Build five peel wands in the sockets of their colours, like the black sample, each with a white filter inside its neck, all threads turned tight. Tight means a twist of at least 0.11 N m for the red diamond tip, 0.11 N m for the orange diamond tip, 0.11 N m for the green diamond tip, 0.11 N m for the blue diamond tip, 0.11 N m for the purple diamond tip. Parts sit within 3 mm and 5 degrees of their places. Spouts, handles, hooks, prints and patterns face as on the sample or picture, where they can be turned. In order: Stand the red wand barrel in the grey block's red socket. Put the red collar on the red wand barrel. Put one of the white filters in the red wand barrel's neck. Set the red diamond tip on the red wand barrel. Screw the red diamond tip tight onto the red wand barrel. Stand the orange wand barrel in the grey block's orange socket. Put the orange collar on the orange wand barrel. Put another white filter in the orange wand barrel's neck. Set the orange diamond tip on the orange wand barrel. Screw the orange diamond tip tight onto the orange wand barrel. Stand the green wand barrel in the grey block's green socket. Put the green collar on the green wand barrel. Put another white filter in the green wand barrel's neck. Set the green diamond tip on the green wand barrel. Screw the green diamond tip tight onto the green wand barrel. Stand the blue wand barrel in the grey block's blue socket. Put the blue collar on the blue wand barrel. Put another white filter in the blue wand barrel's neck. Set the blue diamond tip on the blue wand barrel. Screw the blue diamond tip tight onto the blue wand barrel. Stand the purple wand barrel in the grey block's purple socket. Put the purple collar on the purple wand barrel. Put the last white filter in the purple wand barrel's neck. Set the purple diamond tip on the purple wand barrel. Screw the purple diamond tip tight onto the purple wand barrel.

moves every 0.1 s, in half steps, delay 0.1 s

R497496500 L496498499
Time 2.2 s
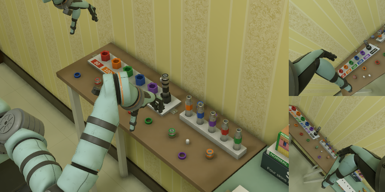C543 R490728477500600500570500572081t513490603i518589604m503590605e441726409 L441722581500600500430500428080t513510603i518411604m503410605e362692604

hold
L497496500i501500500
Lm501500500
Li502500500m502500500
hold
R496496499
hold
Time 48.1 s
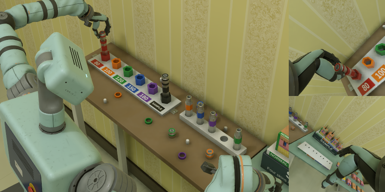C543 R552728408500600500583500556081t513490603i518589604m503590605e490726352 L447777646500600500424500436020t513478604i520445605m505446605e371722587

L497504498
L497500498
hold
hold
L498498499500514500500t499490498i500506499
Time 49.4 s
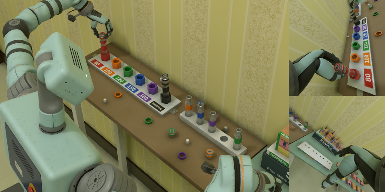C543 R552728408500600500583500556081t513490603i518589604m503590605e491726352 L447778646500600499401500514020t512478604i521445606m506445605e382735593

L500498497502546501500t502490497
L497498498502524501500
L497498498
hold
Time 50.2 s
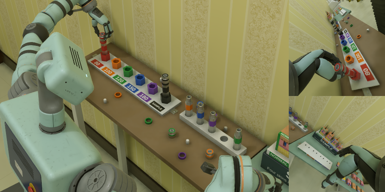C543 R552728408500600500583500556081t513490603i518589604m503590605e490726351 L447778645500600500412500548020t512478604i521445606m506445605e395741595

L496498499500484500500t500501500i500498500m500498500
L496498499500466500500t500501500i500498500m500498500
L497498498500444500500t500502500i500497500m500497500
L497498498500420500500t500504500i500494500m500494500
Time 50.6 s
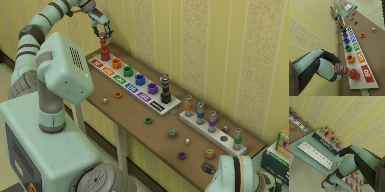C543 R552728408500600500583500556081t513490603i518589604m503590605e490726351 L447779645499600500406500534024t512480604i521443606m506443605e389742595

L498496499501404498500t501503500i500495500m500495500
L500496497501398498500i499497500m500497500
L500496497501398498500
L501496496501398498500
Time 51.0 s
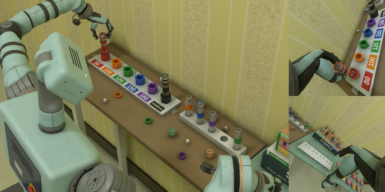C543 R551728408500600500583500556081t513490603i518589604m503590605e490726352 L447779646499600500406499467032t512483604i521438606m506438606e373732589

L501498496500398500500i500501499
L500496500500398500500
L499496502501396498500
L499496502503396500500
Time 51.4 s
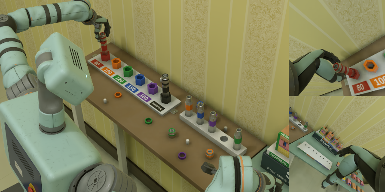C543 R552728407500600500583500556081t513490603i518589604m503590605e491726352 L447779645499600499455498411032t513483604i520439605m506438606e372726588

L497496500502398501500
L498494499502418501500
L498496499502442501500
L498496499502468501500
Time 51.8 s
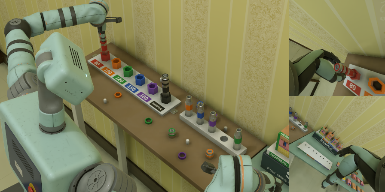C543 R552728408500600500583500556081t513490603i518589604m503590605e490726352 L447779645501600500524500403032t513483604i520439605m506438606e383734593

hold
L497498498499498502500
hold
L498498499500500500500
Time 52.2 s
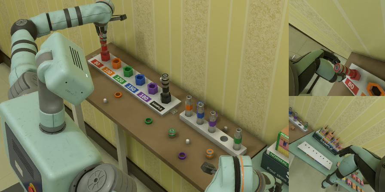C543 R552728408500600500583500556081t513490603i518589604m503590605e490726351 L447778645500600500538500407032t513483604i520439605m506438606e386735594

Lt500498500i500502500m500503499
L498498499500502500500t500492500i500507500m500509499
L498498499500506500500t500498500i500502501m500501500
L498496499500510500500t500495499i500501500m500502500
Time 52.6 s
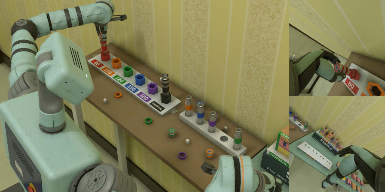C543 R552728408500600500583500556081t513490603i518589604m503590605e490726351 L447779645500600500537500407027t513481604i520441605m506441605e386735594

L498496499500514500500t500501500i500503500
L498498499500530500500i500506500m499500500
L498498499498550499500i500505500
L496498499498570499500i500501500
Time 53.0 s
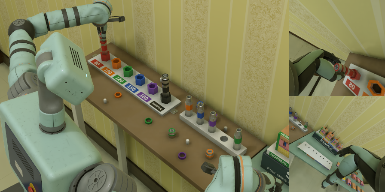C543 R552728408500600500583500556081t513490603i518589604m503590605e490726352 L447779645500600500524500403024t513480604i520444605m506442605e383734593

L497496498500588497500t500494499i499501499m500502499
L497496498500596497500t500490498i499503499m500504499
L498496499500598500500t500488497i499505498m500505498
L498496499500596500500i499506498m500504499
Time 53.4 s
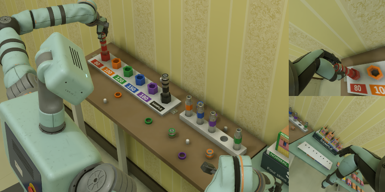C543 R552728408500600500583500556081t513490603i518589604m503590605e490726351 L447779645500600499464499407021t514478604i520445605m505443605e372727589

L499496502500596497500i499507498m500505499
L499496502500596497500
L499496502500596497500
L498494499500596497500
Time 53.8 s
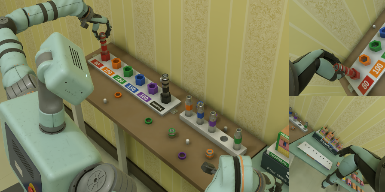C543 R552728408500600500583500556081t513490603i518589604m503590605e490726352 L447779645499600500411499454020t513477604i520445605m505444605e371729588

L498496499500594500500
L500496497500578500500
L501496496500556500500
L499496494502530501500
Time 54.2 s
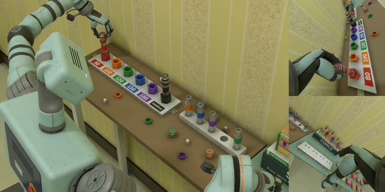C543 R552728408500600500583500556081t513490603i518589604m503590605e490726352 L447779646500600499402501519020t513478604i520445605m505445605e384742593

L498496496
Lt499494499i500504499m500502499
hold
hold
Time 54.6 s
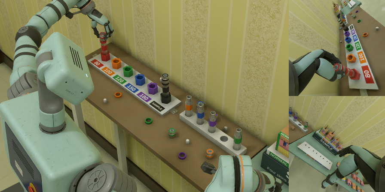C543 R552728408500600500583500556081t513490603i518589604m503590605e490726351 L447779645500600500405500532020t513478604i520445605m505445605e388743594

hold
L498496499500498500500t500497500i500502500m500501500
L497496498500496500500t501500500i499500500m500500501
L497496498500492500500t500501500i500499500m500499500
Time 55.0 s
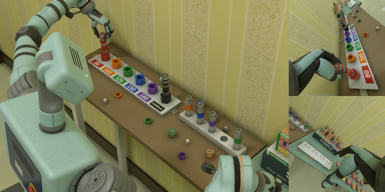C543 R552728408500600500583500556081t513490603i518589604m503590605e490726351 L447779645500600500405500531021t513478604i521445605m505444605e388743594

L497496498500484500500t500502500i500498500m500498500
L498496499500464500500t500502500i500498500m500497500
L498498499500444500500t500503500i500497500m500497500
L497496498500424500500i500497500m500497500e434450478
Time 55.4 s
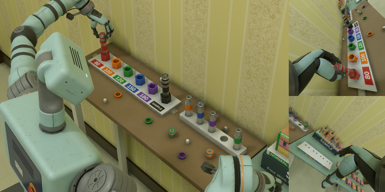C543 R552728408500600500583500556081t513490603i518589604m503590605e490726352 L447779645499600500401499516025t513480605i521443605m505442605e383742593

L497496498500410500500
L498496496501406498500
L500498497501404498500i500499500
L501498498500404500500i500499500
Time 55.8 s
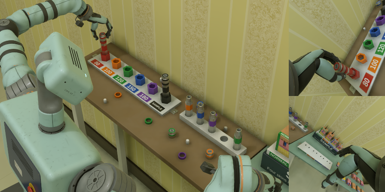C543 R552728408500600500583500556081t513490603i518589604m503590605e490726351 L446779645499600499407499463030t513482605i521440605m505439605e371729588

L500496500500404500500
L499496502501402498500
L497496500501402498500
L497496500503402500500m500499500
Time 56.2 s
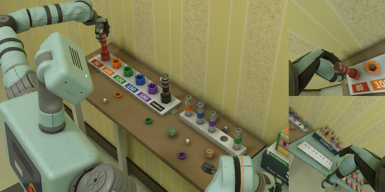C543 R552728408500600500583500556081t513490603i518589604m503590605e490726352 L447779645499600499455499411031t513483605i521439606m505439605e373727589

L498496499502406501500i499499500
L501496498500424503500
L501496498500444503500
L498496499500470500500
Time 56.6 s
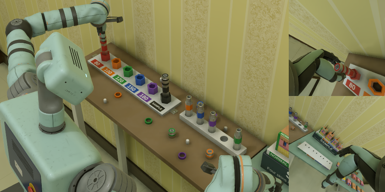C543 R552728408500600500583500556081t513490603i518589604m503590605e490726351 L447779645501600500524500403031t513483605i520439606m505438605e384734593

L497498498500490500500
hold
hold
L498498499500502500500t500497500i500503500m500503500
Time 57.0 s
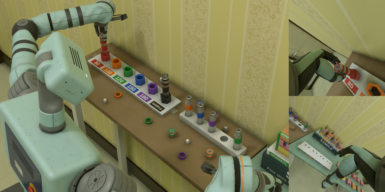C543 R552728408500600500583500556081t513490603i518589604m503590605e490726351 L447779645500600500542500409032t513483605i520438606m505438605e387736594

L498498499500506500500t500495500i500506500m500509500
L498496499500510500500t500495500m500510500
L498496499500514500500t500495500i500506500m500505500
L498496499500530500500t499500500i500506500m500501500
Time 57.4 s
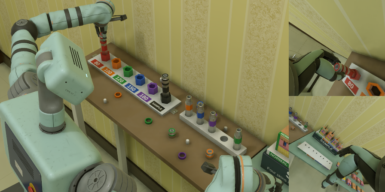C543 R552728408500600500583500556081t513490603i518589604m503590605e490726351 L447779645500600500538500407023t513479605i520443606m505445606e386735594

L498498499500550500500t500496499i500502499m500502499
L496498499498572499500t500492498i500503499m500504498
L497498498498588499500t501488497i500503498m500505498
L498498499498596499500i499505498m500505498
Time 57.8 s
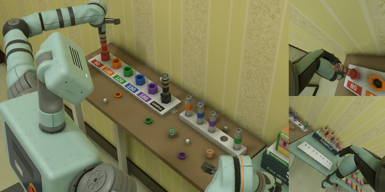C543 R552728408500600500583500556081t513490603i518589604m503590605e490726351 L447779645500600500511500401022t513480605i520445606m505446606e378732591

L498496499498598499500
L498496499500598497500
L498496499501596498500
L497496500501596498500
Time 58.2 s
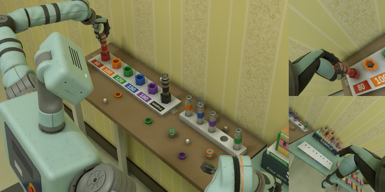C543 R552728408500600500583500556081t513490603i518589604m503590605e490726351 L447779645499600499435499424020t514478604i520444605m505446605e371726587

L499496502500596497500
L498496499498596499500
L500496497500594500500
L500496497501580498500
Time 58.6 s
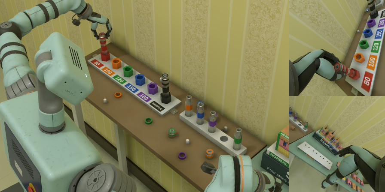C543 R552728408500600500583500556081t513490603i518589604m503590605e490726351 L447779645500600499401500486020t514478604i520444605m505446605e375736591

L500496497500558500500
L498496496502530501500
hold
Lt498494499i500504500m500503499
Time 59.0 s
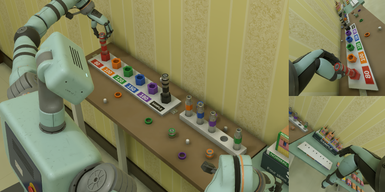C543 R552728408500600500583500556081t513490603i518589604m503590605e490726351 L447779645501600499404501528020t514478604i520444605m505446605e387743594

hold
L500496497i500504499
Lt499493498
Lt500496499i500502499m500502499
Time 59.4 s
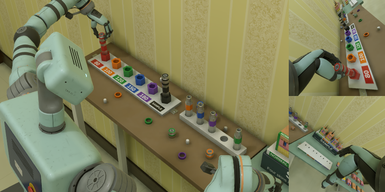C543 R552728408500600500583500556081t513490603i518589604m503590605e490726351 L447779645500600500404500529021t513479605i520444606m505446605e387743594

L498496499500498500500t501500500i500499500m500500501
L498496499500494500500t500501500m500499500
L498496499500488500500t500502500i500498500m500498500
L498496499500474500500t500502500i500497500m500498499
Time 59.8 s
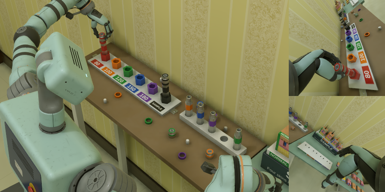C543 R552728408500600500583500556081t513490603i518589604m503590605e490726351 L447779645500600500404500528023t513480605i520443605m505445606e386743594

L498496499500454500500t500503500i500496501m500497500
L497496498500434500500i500496500m500495500e439458481
L497496498500418500500m500495500
L498496496500410500500
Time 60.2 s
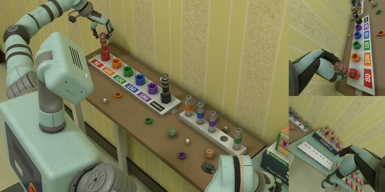C543 R552728408500600500583500556081t513490603i518589604m503590605e490726351 L447779646499600500400499495029t513482605i520440606m505442605e377738591

L500498497501408498500
L500498497501408498500
L501496498500408500500
L500496500500408500500
